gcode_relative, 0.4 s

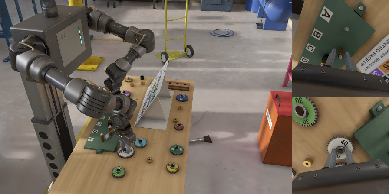R 442 -174 25, 0 0 -100, -93 37 0, 26. L 305 44 55, 0 0 -100, 89 46 0, 28. Base. Camera 844 -1042 988, -26 78 -56, 95 30 -2

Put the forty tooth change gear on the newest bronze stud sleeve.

T1 G91 G1 X-1.3 Y2.6 Z6.2 A0.0 B0.0 C0.0 S0.5
T2 G91 G1 X0.2 Y0.0 Z6.6
